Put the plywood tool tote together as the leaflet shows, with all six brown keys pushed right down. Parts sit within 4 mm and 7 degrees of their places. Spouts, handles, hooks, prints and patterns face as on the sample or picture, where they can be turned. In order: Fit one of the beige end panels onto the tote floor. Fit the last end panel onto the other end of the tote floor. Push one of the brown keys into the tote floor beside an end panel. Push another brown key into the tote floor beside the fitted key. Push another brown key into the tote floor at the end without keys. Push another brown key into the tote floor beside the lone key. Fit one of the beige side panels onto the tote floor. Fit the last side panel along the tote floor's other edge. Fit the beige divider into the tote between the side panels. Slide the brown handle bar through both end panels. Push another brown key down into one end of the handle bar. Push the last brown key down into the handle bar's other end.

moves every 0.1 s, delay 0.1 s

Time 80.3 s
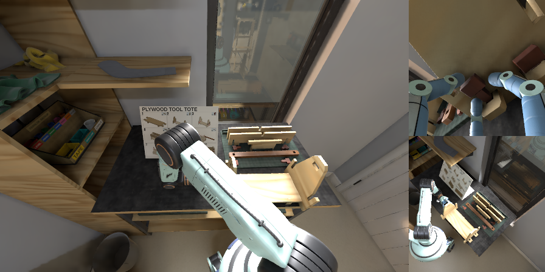C546 R521656334600500502501597477040t500472647i524514646m475514647e482575315

R491499500
R490500499
R491500499
hold
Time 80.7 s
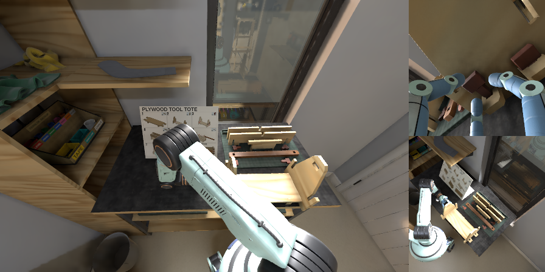C546 R518656333600500502501597476040t500472647i524514646m475514647e480576314

R498500500
R500500500
hold
Rt500505500i496498500m505497500
R500499500497499502500
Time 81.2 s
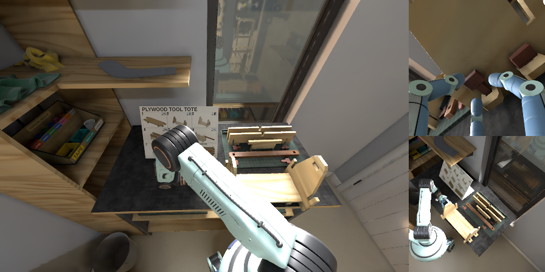C546 R517656333600500502501597477038t500473647i523513646m476514647e480576314

R500497500494498505500t500505500i496498500m505497500
R500495500490496507500t500505500i496498500m505497500
R500495500487495509500t500505500i496498500m505497500
R500495501486496510500t500505500i496498500m505497500
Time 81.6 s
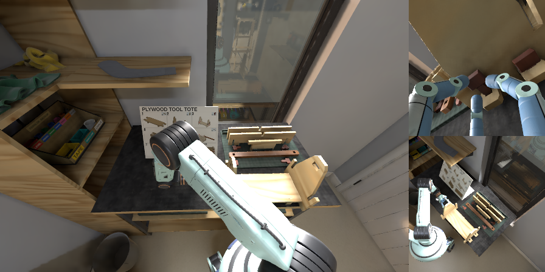C546 R517655334599510507493593463024t500480647i518511646m483510647e481568311

R500494501486496510500t500505500i496498500m505497500
R500494501486495510500t500505500i496498500m505497500
R500493501485495511500t500505500i496497500m505497500
R500494501485496511500t500505500i496497500m505497499
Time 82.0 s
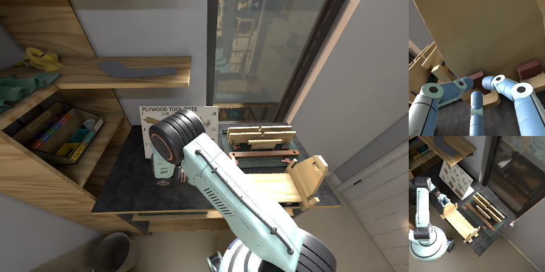C546 R517652334596527510483581443012t500487647i514508646m488507647e486556308

R501494501485496510500t500505500i496497500m505497499
R501494501486495510500t500505500i496498500m505497500
R500494500486495510500t500505500i496498500m504498500
R500494500485496510500t500505500i496498500m504498500
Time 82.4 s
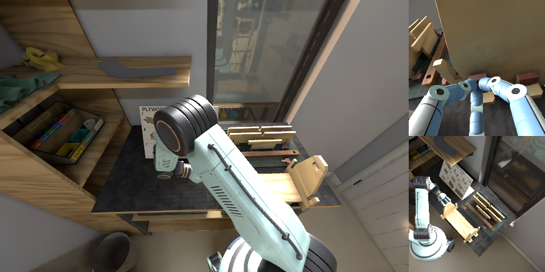C546 R517650334589544509476563426001t500492647i509505647m493504647e492546305

R501494502486496511500i496497500
R503495502487496512500t500503499i495497500
R504495501489496513500t500505497i495497497m506496496
R506496500493498514500m506495496
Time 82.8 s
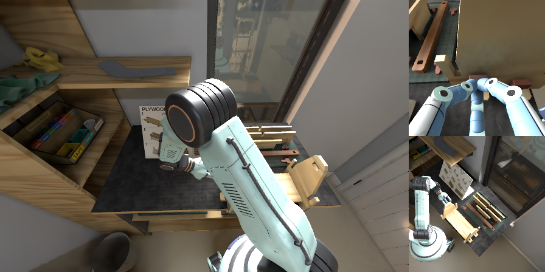C546 R517649335580560504472542414000t500493648i507504648m494505648e501536303

R508497500497499515500t500506497m506495496
R507498500499500512500i495497497m507495496
R505499500499500508500
hold
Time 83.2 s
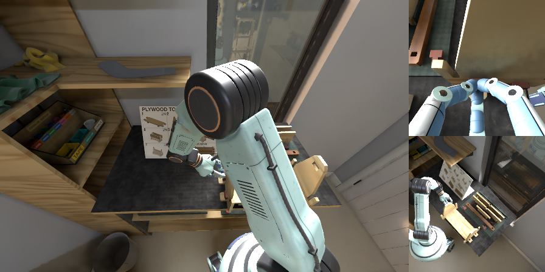C546 R520648335568574503466534412000t500494647i507504647m494504648e509529300

R500499500500500501500
Rm506496496
R500500500t500505497
R500502501
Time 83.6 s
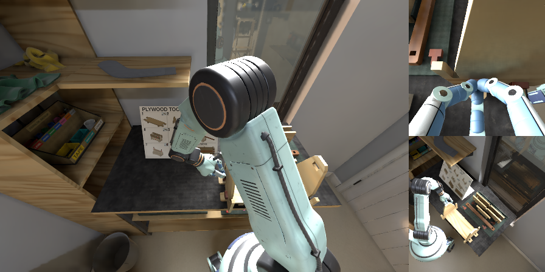C546 R520648335567574503466534412000t500494647i507504647m494505647e510528300

R501507502500501500500
R502513502500501501500m506496497
R502516501i494497497
R502520500t500516491i481492488m518489487
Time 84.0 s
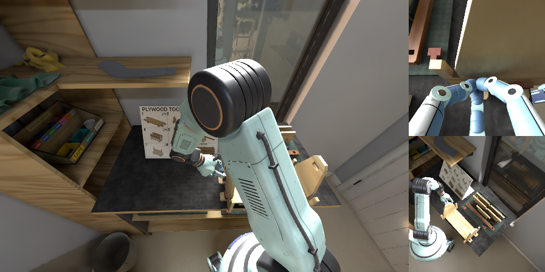C546 R520652336567575502465534413000t500492648i509501646m495504647e509530302

R502520500t500527482i469486475m530482473
R501519499t500532477i465484469m534480466
R502523499t500529482i469487476m530482473
R503526500t500526485i474490482m526485479
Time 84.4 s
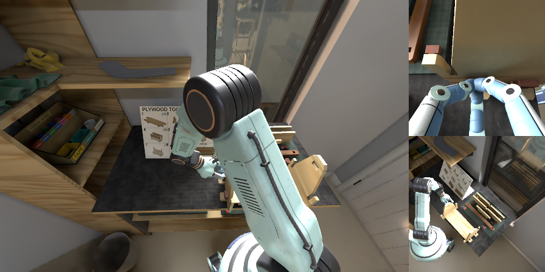C546 R520654336568573503465536413000t500491647i507498645m497502646e506533304

R499501502500500500500t500523488i479493486m521488484
Rt500519491i483496491m516491489
Rt500515493i485496492m514491491
Rt500515492i484495491m515489489
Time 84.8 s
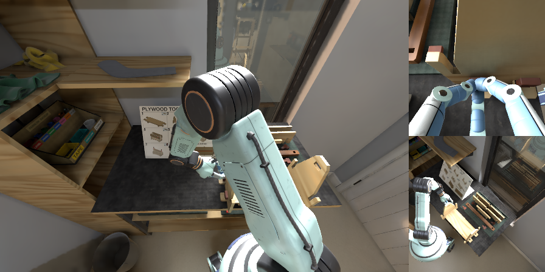C546 R519653336569573504466537414000t500493648i508500646m497504647e507532303

Rt500516491i482494490m516489488
R501502500t500517491i481494489m517488487
R501501500t500518490i480493488m518487486
R501500500t500518489i480493487m519488485
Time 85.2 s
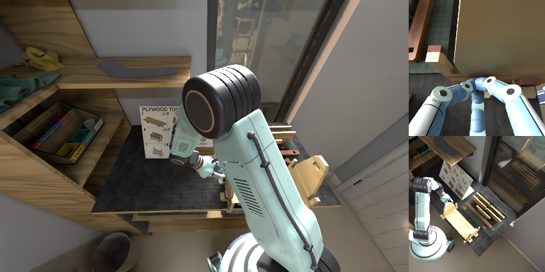C546 R519653336568573504465537414000t500493648i508500646m497504647e507532303

Ri480493486m519487484
Rt500519488i478492485m520486483
Rt500520487i477491484m521486482
R502503498499500501500i476490483m522485481
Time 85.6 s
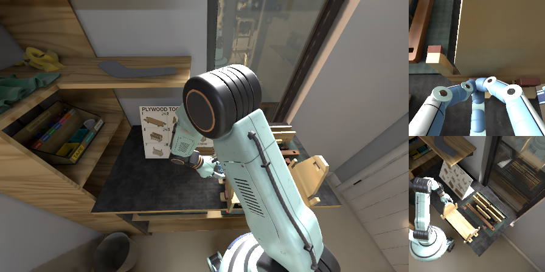C546 R519653336568573504465536413000t500494647i508501646m497504647e507532303

R505506496497500502500t500522486i475489482m523484480
R505506496i474489481m524483479
Rt500524485i473489480m525483478
Rt500525484i473488479m525483477
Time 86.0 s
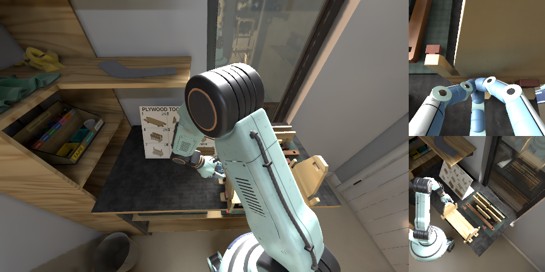C546 R520654336567574503465534413000t500493647i507500646m498504646e508532303

Ri472488478m526482476
R503505497t500526483
R500499495t500518488i478491485m519487483
R496491494t500502495i494501495m502497494
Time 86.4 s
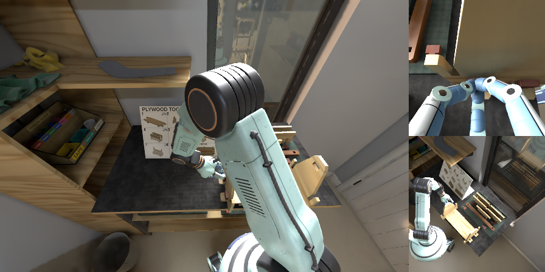C546 R520653334567574502465534413000t500493647i508500646m497504646e508531302

R489486496t500489499i508508500m487505500
R485486499t500488500i510509501m486506501
R490492500
R497497500t500495501i505504502
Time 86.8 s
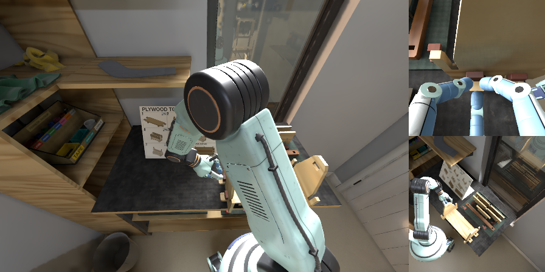C546 R516648334567575502465534413019t500482646i516508646m485509646e508529299

hold
R500500500
hold
R499500500t500503500i497499500m502498500
R495499500502502500500t500506498i493496497m506496497
R491497499504504500500t500502500i498499500m502499500
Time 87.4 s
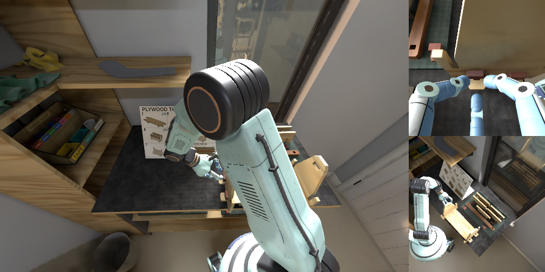C546 R515648334567575502464534413021t500482647i516509647m484509647e508529299

R493498499507506499500t500505498i493496497m507496497
R498499500510509497500t500499501i501501501m499501501
R501501500512511497500i502501501
R501501500514512497500
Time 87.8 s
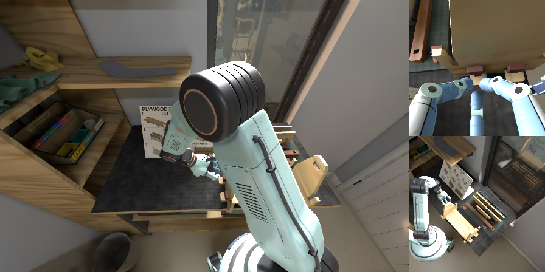C546 R513647334569572503455547424014t500484646i513507646m487508646e506530299

R502500500515513497500
R502500500514513497500
R501501500513512497500
R501501501513512497500
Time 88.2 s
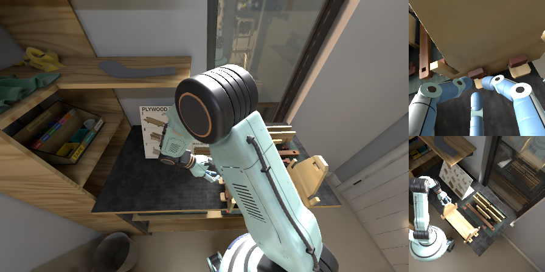C546 R514647334573569505446561443017t500483647i514508647m486508646e503532300

R502501501514512497500
R502501500514512497500
R502501500514513497500
R501501500514512497500
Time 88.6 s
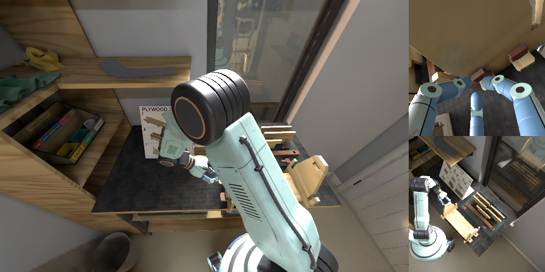C546 R514647334577564505440573468017t500483647i514508647m486508646e501534301

R501500500513512497500
R501500500512511498500
R502501500509508498500
R501501500506505498500
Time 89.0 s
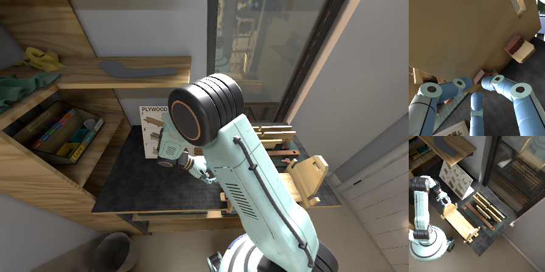C546 R515647334580560503440580493017t500483647i514508647m486508646e500536302

R500500500503503499500
hold
hold
hold
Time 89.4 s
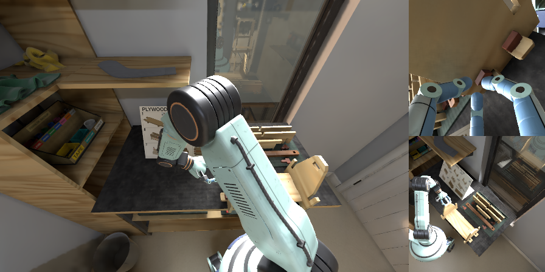C546 R515647334581559502441581498017t500483647i514508647m486508646e500537303

Rt500505500i500501502m500500502
Rt500522498i501503506m501499504
Rt500539491i500504507m498500508
Rt500539486i498502505m499499506
Rt500526487i496500503m495502505
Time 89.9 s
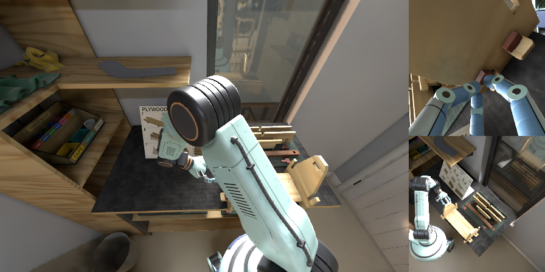C546 R515647334581559502441581498023t500519640i516513654m483509654e500537303

Ri499501502m501499501
Ri498500500m503498500
Rt500497502i496498497m506497497
Rt500489507i495495486m507496487
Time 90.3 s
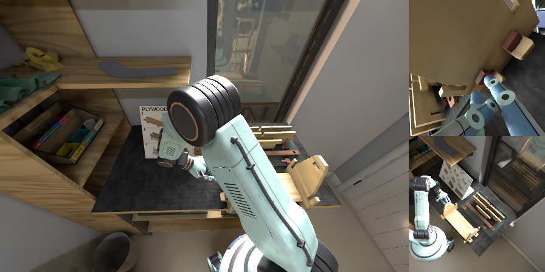C546 R515647334581559502441581498029t500531633i513513655m484508655e500537303

Rt500476513i500496469m502499468
Rt500474511i507500460m498502460
Ri509504468m493505471
Rt500484507i502504483m497505483
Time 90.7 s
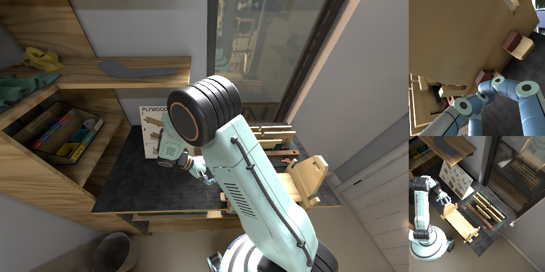C546 R515647334581559502441581498012t500512642i514506621m486505622e500537303

Rt500494503i503502494m497503492
Rt500498501i501501497m497502497
R501500500m498501498
R507502501m499501499
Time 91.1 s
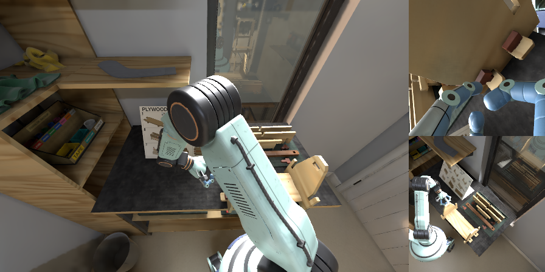C546 R515647334581559502441581498009t500500647i516510609m484509609e500537303

R515504501
R516506500
R513507500
R508508500
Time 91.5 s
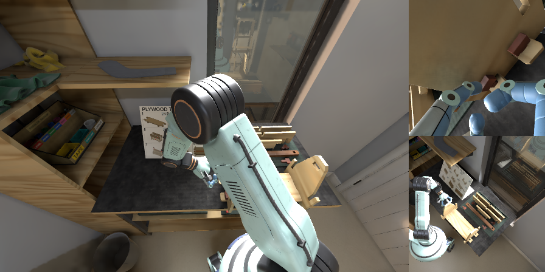C546 R521650334581559502441581498009t500500647i516510608m483510608e501537304

R503509500
R500510500
R500511500
R500511500
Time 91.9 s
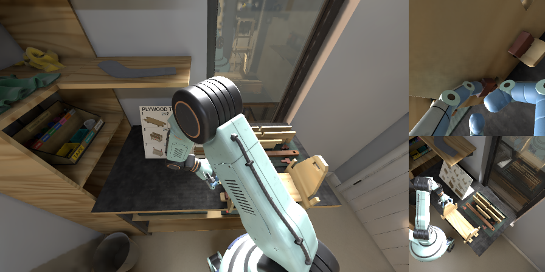C546 R522653334581559502441581498010t500499647i516510608m483510608e500539306

R500512500
R501514500t500505497
R501512501t500505497
R502514501
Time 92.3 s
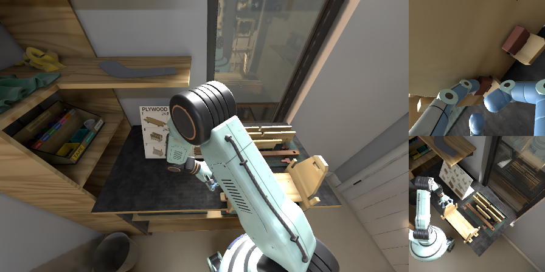C546 R522657334581559502441581498014t500493649i516510608m483510608e498542308

R503514501t500511495
R504508501t500514494
R506500502t500517493
R506494502t500518492
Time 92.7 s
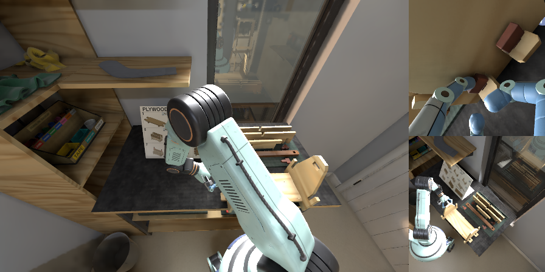C546 R521658334582558502442582498016t500490650i516510608m483510608e498543308

R503489501t500516493
R494487501t500512494
R487486500
R485487499t500495502
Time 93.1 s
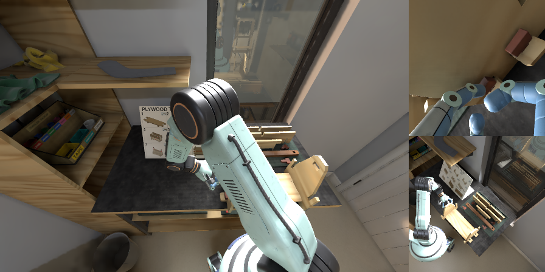C546 R520653334581559502441581498015t500508643i516510608m483510608e500539305

R487489499t500492504
R492494500
hold
hold
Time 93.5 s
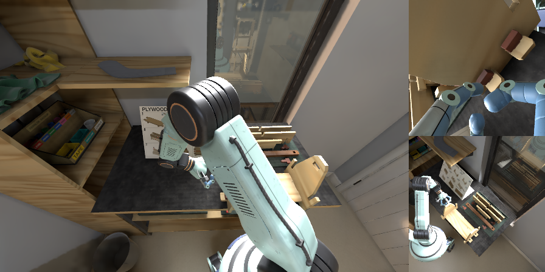C546 R516649334580559502441581498010t500501646i516510608m483510608e499538304

Rt500499500
R500500500t500489504i503501509m498501509
Rt500464509i516509529m485509529
Rt500439506i538522538m462522538
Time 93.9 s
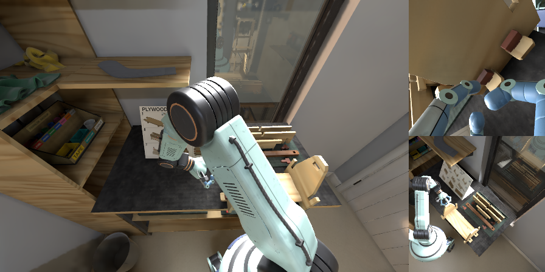C546 R516649334581559502441581498024t500486651i520512621m480512621e499538304

Rt500435497i545526527m455526527
Ri538522509m462522509
Rt500475492m480512499
Rt500485494
